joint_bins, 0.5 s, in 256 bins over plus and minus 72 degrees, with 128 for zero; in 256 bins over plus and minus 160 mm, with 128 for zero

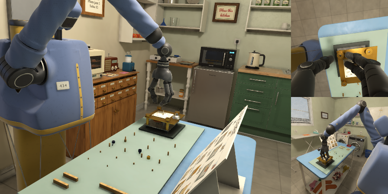R joints 148 -10 -123 107 -29 43 -143, 547 258 131, -1 0 -100, 100 -6 -1, 30, tips 0 -27 177, 15 26 178, -15 26 178. Torso joints 454. Base. Camera 1141 -782 472, -53 81 -26, 82 57 8

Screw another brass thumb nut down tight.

126 127 127 128 128 126 128 50 128 128 128 128 128 128 128 128 128 128 128 128 128
